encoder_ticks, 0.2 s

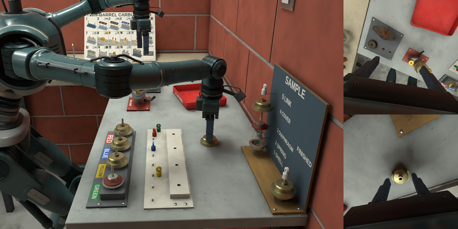R joints 88 47 -93 66 -89 85 -136, 567 -362 39, 1 2 -100, -43 -90 -2, 57. L joints 109 31 -91 92 -73 98 -118, 466 120 205, 0 0 -100, 0 -100 0, 110. Torso joints 340. Base. Camera 186 -1189 504, 27 87 -41, 96 -29 0
3053,2587,995,2802,1037,3017,503,57,3288,2403,1015,3098,1214,3167,708,110,340,0,0,2048

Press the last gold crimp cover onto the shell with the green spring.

3037,2585,993,2799,1033,3000,502,57,3288,2404,1015,3098,1214,3166,708,110,340,0,0,2048
